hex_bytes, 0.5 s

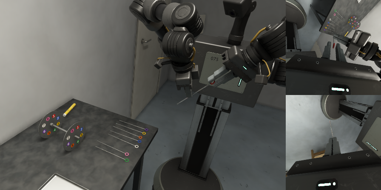R 198 349 637, 38 89 23, 16 -31 94, 2. L 262 277 604, -51 79 34, -85 -53 -3, 17. Camera 1576, 4 50 86, 100 -9 0

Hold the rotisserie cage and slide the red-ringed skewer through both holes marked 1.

800800800800800800BD9800800800800800800FF7
